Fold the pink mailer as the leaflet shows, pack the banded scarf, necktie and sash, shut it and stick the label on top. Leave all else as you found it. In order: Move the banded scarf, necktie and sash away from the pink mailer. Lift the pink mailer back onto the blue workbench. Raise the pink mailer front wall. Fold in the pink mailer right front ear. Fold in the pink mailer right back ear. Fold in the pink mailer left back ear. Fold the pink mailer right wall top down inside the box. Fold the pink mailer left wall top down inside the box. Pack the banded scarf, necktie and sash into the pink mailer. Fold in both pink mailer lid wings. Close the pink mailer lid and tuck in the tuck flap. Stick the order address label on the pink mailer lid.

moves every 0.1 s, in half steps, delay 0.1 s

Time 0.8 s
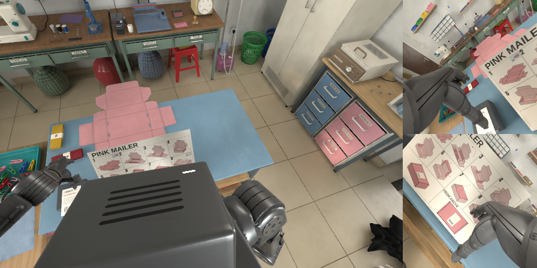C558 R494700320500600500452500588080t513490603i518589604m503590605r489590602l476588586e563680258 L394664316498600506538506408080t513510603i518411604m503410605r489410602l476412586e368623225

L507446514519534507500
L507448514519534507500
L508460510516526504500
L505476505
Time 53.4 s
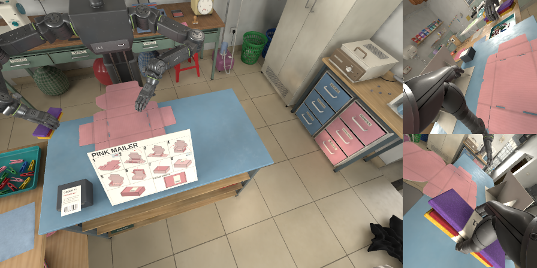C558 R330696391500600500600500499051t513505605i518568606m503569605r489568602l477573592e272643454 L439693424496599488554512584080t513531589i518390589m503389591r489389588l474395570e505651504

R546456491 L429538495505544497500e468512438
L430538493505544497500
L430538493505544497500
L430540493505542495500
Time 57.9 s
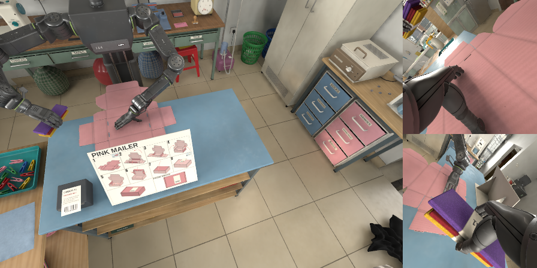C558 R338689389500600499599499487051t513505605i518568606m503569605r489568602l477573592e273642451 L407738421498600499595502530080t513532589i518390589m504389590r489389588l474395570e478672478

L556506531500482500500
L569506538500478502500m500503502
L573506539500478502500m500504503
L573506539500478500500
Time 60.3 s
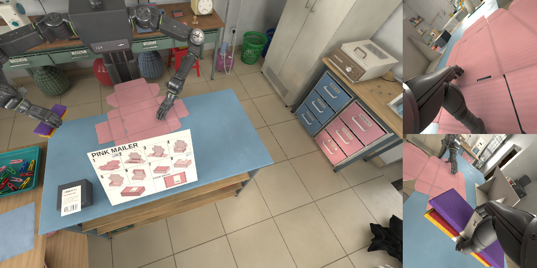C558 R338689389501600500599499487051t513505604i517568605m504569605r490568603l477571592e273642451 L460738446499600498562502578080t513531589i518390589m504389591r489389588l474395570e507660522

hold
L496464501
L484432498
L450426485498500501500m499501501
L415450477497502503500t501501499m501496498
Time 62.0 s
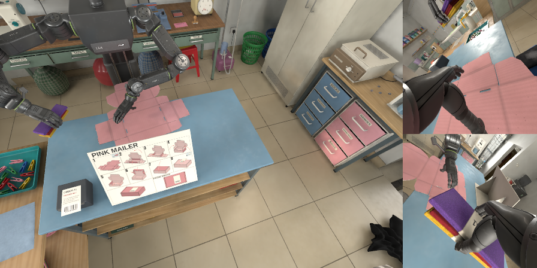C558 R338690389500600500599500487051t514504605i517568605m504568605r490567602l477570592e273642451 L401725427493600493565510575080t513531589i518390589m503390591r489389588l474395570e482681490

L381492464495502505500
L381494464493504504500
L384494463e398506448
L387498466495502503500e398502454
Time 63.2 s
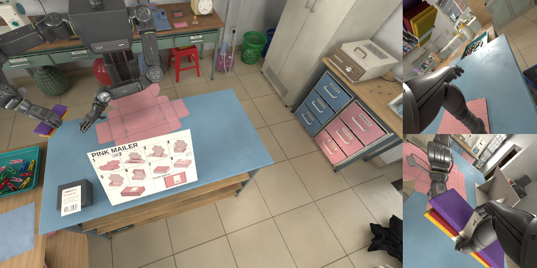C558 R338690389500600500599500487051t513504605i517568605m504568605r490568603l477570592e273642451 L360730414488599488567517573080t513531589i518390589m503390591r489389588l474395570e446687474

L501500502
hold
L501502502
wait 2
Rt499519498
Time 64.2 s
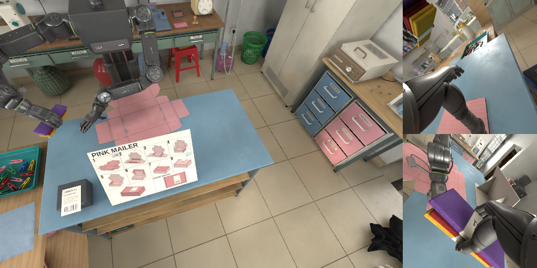C558 R338690389500600500599499487051t513504604i517568605m504568605r490568603l477570592e273642451 L360731414488599488567517573080t513531589i518390589m503390591r489389588l474395570e446687474

Lt501490509i500510509m500507507r500506505l501503503
Lt500483512i500516511m500516512r500513510l501508509
Lt502484510i500515509m500517511r500516511l501511511
Lr500511507l501513512
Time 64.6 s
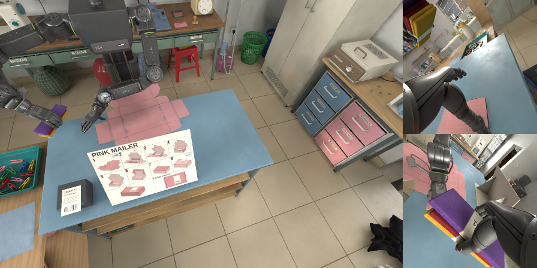C558 R338690389500600500599499487051t513504604i517568605m504568605r490568603l477570592e273642451 L360731414488599488567517573080t513522597i518399598m503397598r489395593l475398573e446687474

Lt499494502i500506503m500507503r500508504l501508507
Lr500505503
Ll501503502
Lr500502501
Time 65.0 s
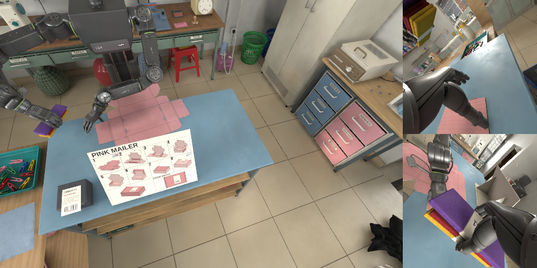C558 R338690389500600500599499487051t513504604i517568605m504568605r490568603l477570592e273642451 L360731414488599488567517573080t513510603i518411604m503410605r489409602l476410585e446687474

L505498505
L509496513
L514496520
L516496525
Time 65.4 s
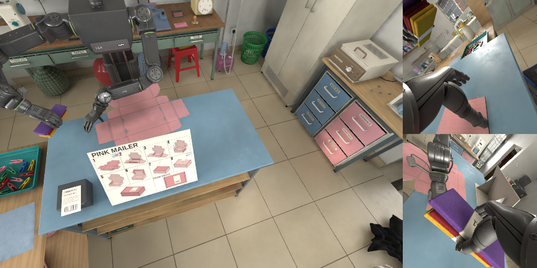C558 R338690389500600500599499487051t513504604i517568605m504568605r490568603l477570592e273642451 L361731415489599488567517573080t512510603i518411604m503411605r490410602l476412586e447688475

L515504522
L511512515
L504516509500500502500
hold
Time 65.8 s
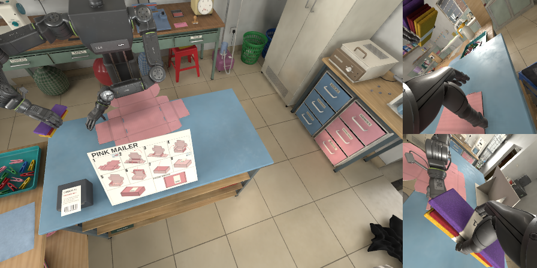C558 R338690389500600500599499487051t513504604i517568605m504568605r490568603l477570592e273642451 L363731418488599487567517573080t512510603i518411604m503411605r490410602l476412586e450689477

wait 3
Lt501501500
hold
hold
Rt501519499i500490499m499497500r500497499
hold
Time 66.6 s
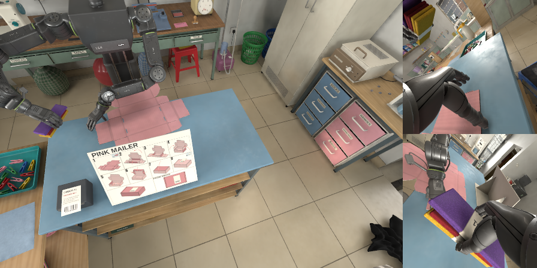C558 R338690389500600500599499487051t513504604i517568605m504568605r490568603l477570592e273642451 L363733418488598488567517573080t513510603i518411604m503411605r490410602l476412586e450690477

L501500502
L508502502t501501499
L514502501498500500500
L520502501t501500499
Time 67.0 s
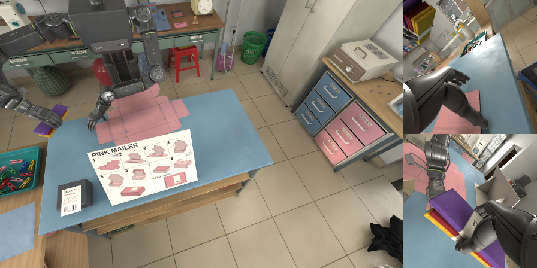C558 R338690389500600500599499487051t513505605i517568605m503569605r490568602l477570592e273642451 L363733418488598488567517573080t513510603i518411604m503411605r490410602l476412586e450690477

L523502500t500501500
L538502497498496500500t499500500
L552502497500494500500t498499500
L567502496500492500500t497498500
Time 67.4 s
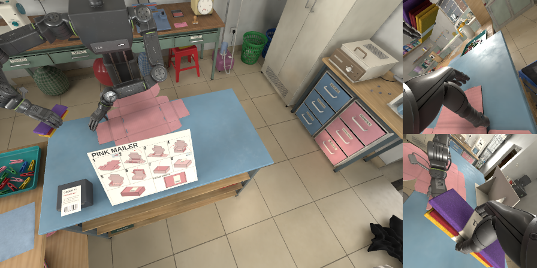C558 R338690389500600500599499487051t513505605i517568605m503569605r490568602l477570592e273642451 L368733418489599487566517573080t516509603i518411604m503411605r490410602l476412586e454689479

L571502497500492500500t496498500
L573502498498490500500t495498500
L573502498498490501500
L573502498498490501500t496501500
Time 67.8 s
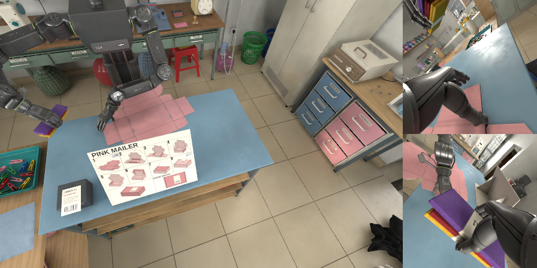C558 R338690389500600500599499487051t513505605i517568605m503569605r490568602l477570592e273642451 L378733417490599487563517576080t515505603i518411604m503411605r490410602l476412586e460689481

L573502496500490502500t496501500
Rt499518498i500489499r500497500 L573502498500492500500
L573502496500492500500
L575502496498490500500t496502499
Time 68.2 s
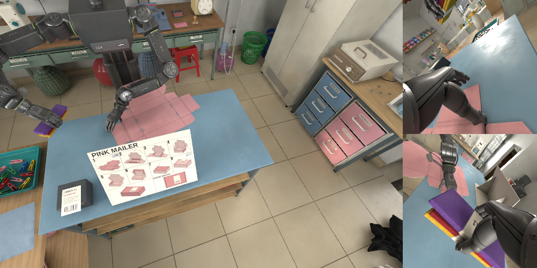C558 R338690389501600500599499487051t513505605i517568605m503569605r490568602l477570592e273642451 L390733416490599486558517580080t514504604i518411604m503411605r490410602l476412586e468688485

L575502496498490500500
L573500498498490500500
L573500498498492500500
L571500495498492500500
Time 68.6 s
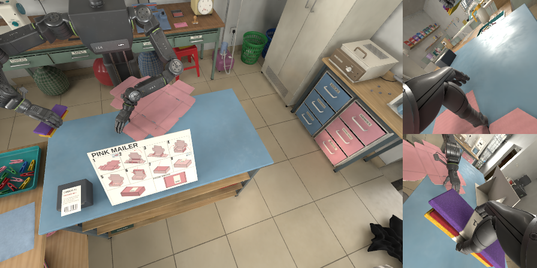C558 R338689389501600500599499487051t512505604i517568605m503569605r489568602l477570592e273642451 L402733415491599486553517583080t515508603i518411604m503411605r490410602l476412586e475686489

L571502497500492500500
L571502497500490500500
L573502498500490500500
L573502498500490502500t499500500
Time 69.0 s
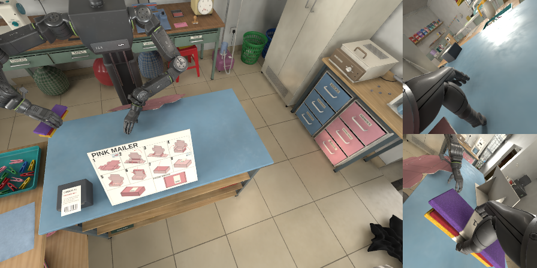C558 R338690389501600500599499487051t512505604i517568605m503569605r489568602l477570592e273642451 L415733414492599485548517586080t512506603i518411604m503411605r490410602l476412586e483683494

L573502498498490501500
L573502498498490500500
L571502497498490500500t499500500
L554502497t499500500
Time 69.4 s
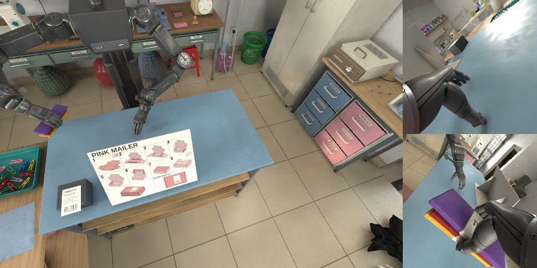C558 R338690389501600500599499487051t512505604i517568605m503569605r489568602l477570592e273642451 L427733413493599484543517589080t512506603i518411604m503411605r490410602l476412586e488681498

hold
Lt499500500
Lt499500500
hold
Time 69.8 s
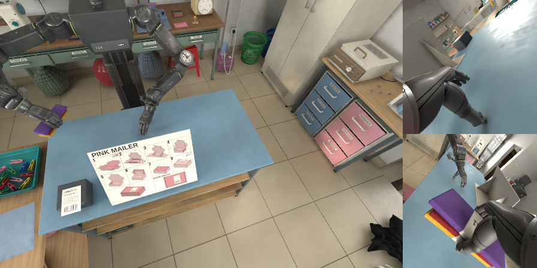C558 R338690389500600500599499487051t512505604i517568605m503569605r489568602l477570592e273642451 L433733412493599484541517590080t514506603i518411604m503411605r490410602l476412586e489680499

hold
hold
Lt498500500
hold
hold
Rt501518499m501496499
Lt497500500
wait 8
Lt496500500
hold
hold
hold
Lt497500499
hold
hold
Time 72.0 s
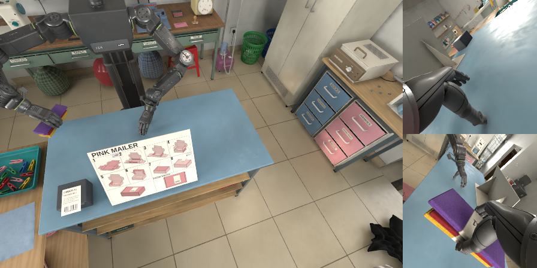C558 R338690389500600500599499487051t513505604i518568605m504569605r489568602l477570592e273642451 L433733412493599484541517590080t513506603i518411604m503411605r490410602l476412586e489680499

L501502502
hold
hold
Lt498500500
hold
hold
hold
Lt499500500
hold
hold
hold
hold
hold
hold
Lt499500500
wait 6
Lt500500501
Lt500500501
Lt500501500
Lt500500499
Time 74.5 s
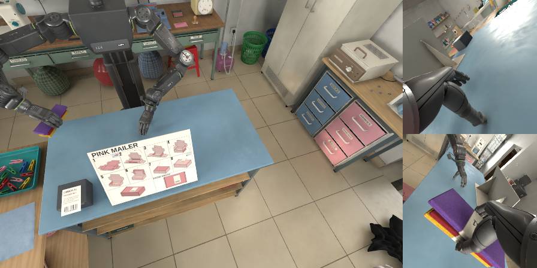C558 R338690389500600500599499487051t513505604i518568605m504569605r489568602l477570592e273642451 L433733412493599484541517590080t513506604i518411604m503411605r490410602l476412586e489680499

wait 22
Lt501500501
hold
hold
hold
hold
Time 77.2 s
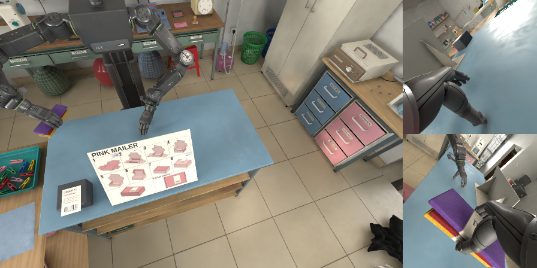C558 R338690389500600500599499487051t513505604i518568605m504569605r489568602l477570592e273642451 L433733412494599484541517590080t513506604i518411604m503411605r490410602l476412586e489680499

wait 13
Lt500501500
hold
hold
Lt500501499
hold
hold
hold
hold
hold
hold
hold
hold
hold
hold
hold
hold
R501534502 L500458502t500491503i500503501m500503500r500503500l500502501
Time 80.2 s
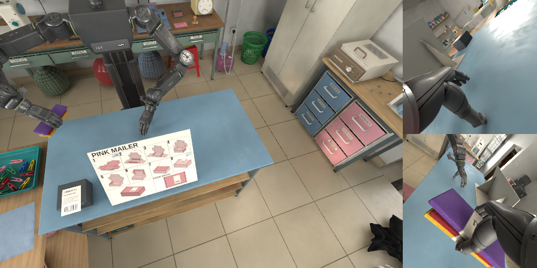C558 R338690389500600500599499487051t513505604i518568605m504569605r489568602l477570592e273642451 L433733412493599484541517590080t513506603i518411604m503411605r490410602l476412586e489680499

R501572502 L502418507t499485502i500509501m500509500r500509500l500507504
R501602502 L515390522500500502500t499484501i500512501m500512500r500512500l500508504
R501610504 L532398543500498502500t500491500i500512500m500512500r500512500l500507503
R501610504 L553428569501498504500t500500499i500511500m500512500r500512500l501509503
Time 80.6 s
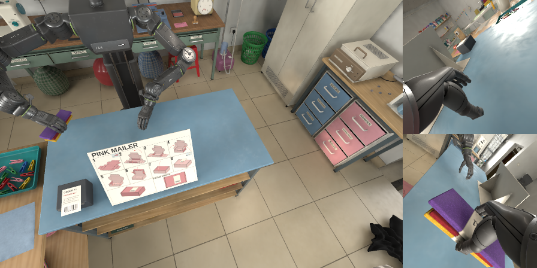C558 R338702389501600500599499487051t513505604i518568605m504569605r489568602l477570592e274645451 L434720414493598484541518590057t512491605i518422606m503421605r490421602l476419589e493676500

R501610504500500502500 L569458587501498504500t500500499i500505500m500507500r500506500l500509502
R501608504 L580482600500498506500t500499500i500504500m500505500r500505500l500508501
R501604504 L583492603500498506500t500497500m500501500r500503500
R501582504e522532487 L583496605500496506500t501484498i500509499m500505499r500503500
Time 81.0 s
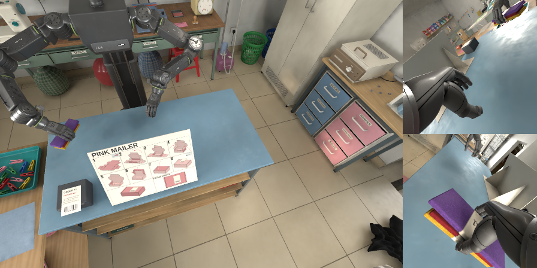C558 R338723389500600500599500487051t513505604i518568605m504569605r489568602l477570592e278654448 L448713430490598483538519590047t513490605i517430606m503430605r490430602l477430592e505664519

R501558502500502500500t502518499m499497500r501497500e517520490 L581498605500496506500t500498500i500501500m500501500
R500540502 L581498605t501486498i500508499m500506499
R500532502 L581498605500498506500t499507500i500498500m500500501
R500520502 L583498605500498506500t500507500i500498500m500499500
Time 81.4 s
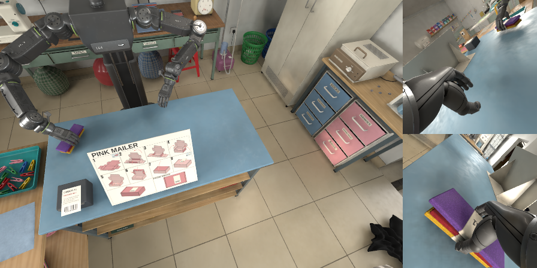C558 R338732389500600501599500486051t514505604i518568605m503569605r490568602l477570592e280656447 L460712445488598483536520591032t513480604i517436605m504434605r490432602l477430592e509654534

L580498602500496506500
Rt499518499 L572498592m500499500
R500498502 L563498578501498504500
L557498568501498502500e484456556
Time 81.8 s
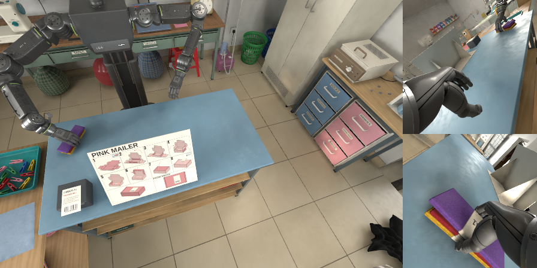C558 R338734389500600500599500486051t514505604i518568606m503569605r490568602l477570592e281658447 L474712463485597483534522591044t513489604i517433605m503432605r490432602l477430592e508634551

L564498574501496502500
L571496586499496504500
L576496599499496506500
L580496602496496507500
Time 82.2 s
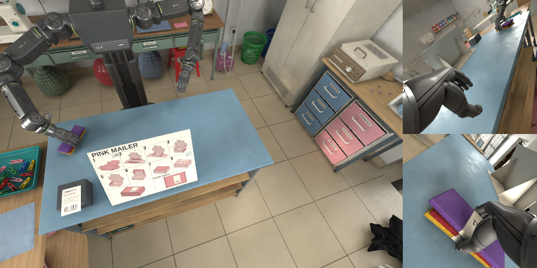C558 R338734389500600500599500486051t514505605i518568606m503569605r490568602l477570592e281657447 L486711477484597483532522592044t513489604i517433605m503432605r490432602l477430592e503630565

L580496602e445520587
L580498600499498506500e448526576
L580498602500498506500e451526564
Re500500502 L581498603500496506500e456526551
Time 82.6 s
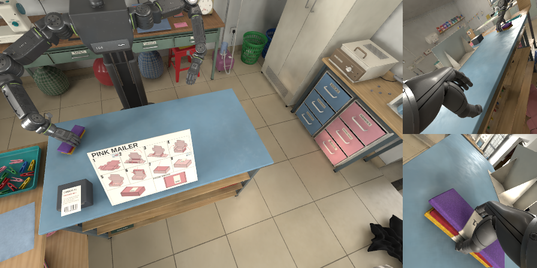C558 R338734389500600500599500486051t514505605i518568606m503569605r490568602l477570592e281658447 L499711492481596481530524592044t513489604i517433605m503432605r490432602l477430592e495633577

Rt498518498m500496499 L581498605501496504500e461526540
L583498603501496504500e470526530
L581498603501498504500e476534521
L580498600503498505500
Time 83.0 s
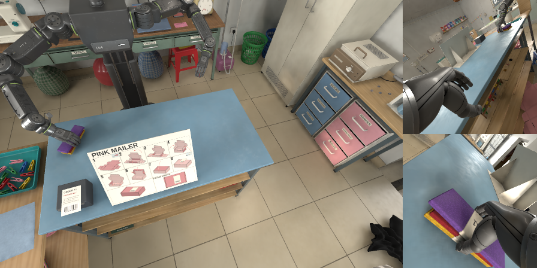C558 R338734389500600500599500486051t512505604i518568606m503569605r490568603l477570592e281658447 L513710509478595479526526593044t513489604i517433605m503432605r490432602l477430592e488637585

L559498577
L534498544
hold
Rt501518499 L503498505
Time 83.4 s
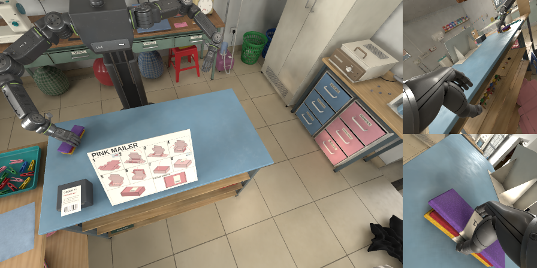C558 R338734389500600500599500486051t512505604i518568606m503569605r490568603l477570592e281658447 L522710521476595480525526593044t513489604i517433605m503432605r490432602l477430592e487641586

hold
L500498502500500500500
hold
R498498501
R496498499
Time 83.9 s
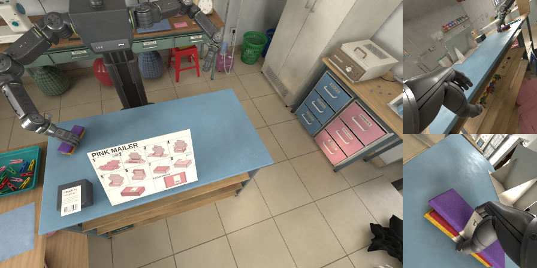C558 R338734389500600500599500486051t513505604i518568606m503569605r490568603l477570592e281658447 L522710521476595480525526593044t513489604i517433605m503432605r490432602l477430592e487641586

hold
hold
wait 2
L501498502502498500500
L508498500506494501500
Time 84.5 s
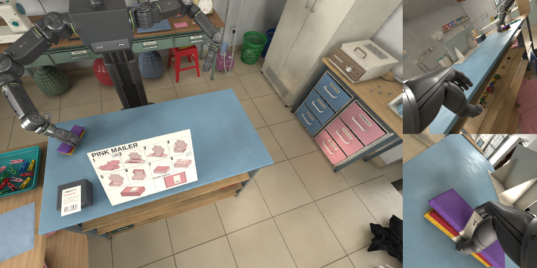C558 R338734389500600500599500486051t513505604i518568606m503569605r490568603l477570592e281658447 L522710521476595480525526593044t513489604i517433605m503432605r490432602l477430592e487641586

L519498497513488505500
L532498489522480510500
L544498480532472512500
L555500468539464516500
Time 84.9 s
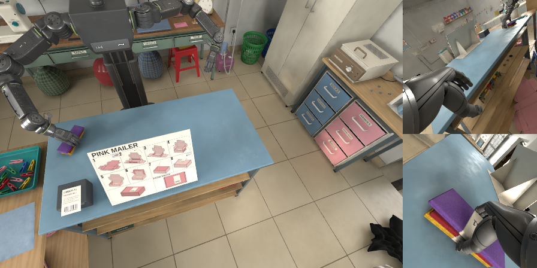C558 R338734389500600500599500486051t513505604i518568606m503569605r490568603l477570592e281658447 L526710520474596487517518597044t513489604i517433605m503432605r490432602l477430592e489639584

Re500500498 L563508456545454517500e556466432
L562520443549446520500e561470414
L554536439550440521500e559480405
L538558446552440521500e553496402
